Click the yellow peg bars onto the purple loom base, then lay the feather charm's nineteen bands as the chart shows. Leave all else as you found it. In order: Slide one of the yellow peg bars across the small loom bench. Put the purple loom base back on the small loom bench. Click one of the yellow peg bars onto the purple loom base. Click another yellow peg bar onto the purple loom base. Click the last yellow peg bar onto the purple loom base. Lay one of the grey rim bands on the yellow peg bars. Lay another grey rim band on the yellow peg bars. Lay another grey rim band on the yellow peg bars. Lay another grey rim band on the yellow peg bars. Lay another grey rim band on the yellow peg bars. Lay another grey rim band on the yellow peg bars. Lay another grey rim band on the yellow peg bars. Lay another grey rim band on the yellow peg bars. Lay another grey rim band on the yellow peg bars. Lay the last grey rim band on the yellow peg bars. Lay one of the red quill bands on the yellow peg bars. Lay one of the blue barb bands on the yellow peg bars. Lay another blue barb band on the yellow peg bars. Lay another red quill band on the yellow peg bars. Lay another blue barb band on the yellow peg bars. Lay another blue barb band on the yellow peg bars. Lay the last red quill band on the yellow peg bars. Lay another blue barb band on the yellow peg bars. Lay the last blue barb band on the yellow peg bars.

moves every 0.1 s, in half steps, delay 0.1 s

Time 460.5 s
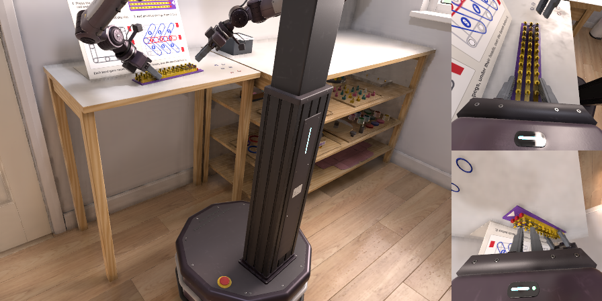C531 R481593573433574496506500400013e591520541 L445603547552568552571500429050e450517464

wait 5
R500500500
hold
hold
R496500500502514499497
R490498504502528499496
R486498504500544500500
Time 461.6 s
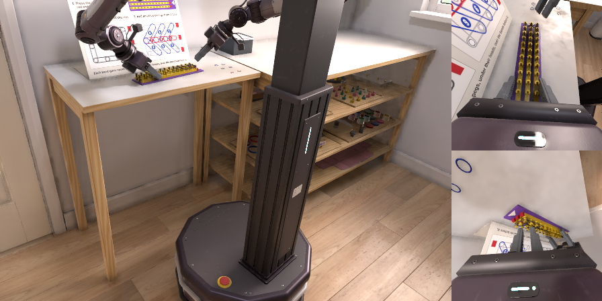C531 R480593573433574503496500400013e591520537 L445603547552568552571500429050e450517464

R485496509500558500500
R486500508500566500497
R488504507500566500500
R491508508502562499497
R493510507502556499500
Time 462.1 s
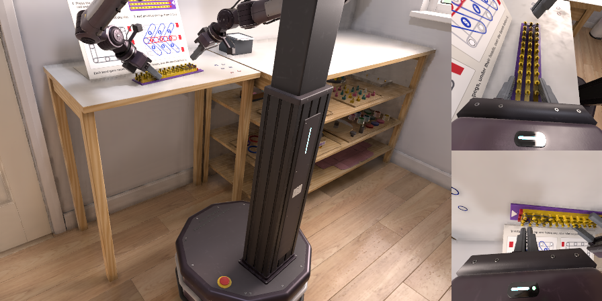C531 R476594576445574538442500418000e581521518 L445603547552568552571500429050e450517464

R495512503502536499500
R498512501502516499500
R501508502
R500504500
hold
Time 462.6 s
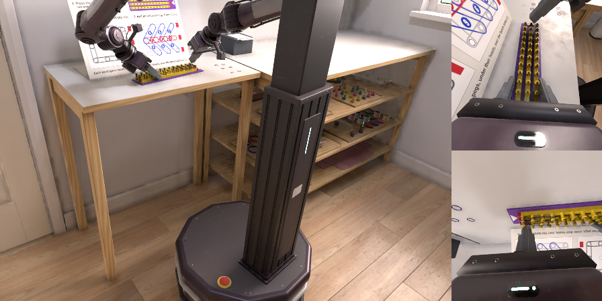C531 R475596576453574548429501429000e575521514 L445603547552568552571500429050e450517464

hold
R498506501
R498512501
R496508498
R496502493
R491502489
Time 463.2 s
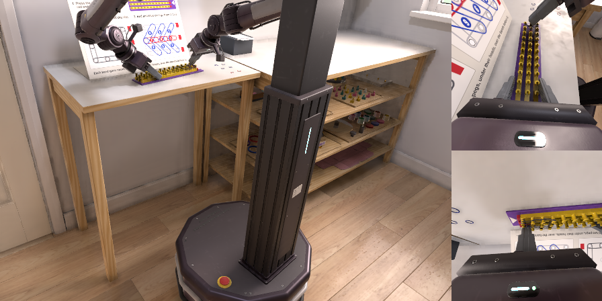C531 R475597576453574548429501430000e574521514 L445603547552568552571500429050e450517464

R490502487
R486502485
R487502487
R489504486
R500506496
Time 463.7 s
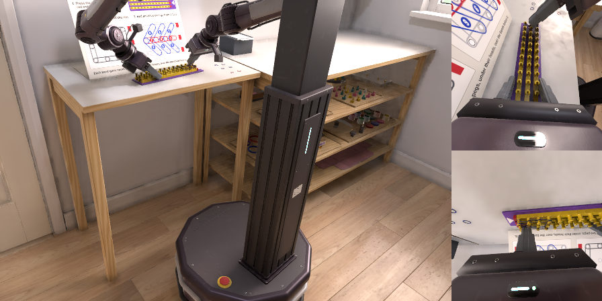C531 R473598574453574548429501430000e572521514 L445603547552568552571500429050e450517464

R506506501
R510504508
R512504512
R513502513
R513496513
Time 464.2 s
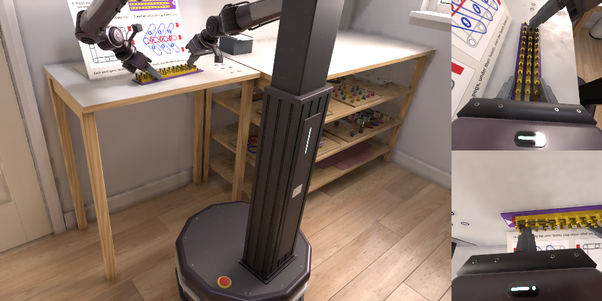C531 R474598574452574547430500429000e574521514 L445603547552568552571500429050e450517464

R508490509
R501486502
R500488496
R499488494
R499488494
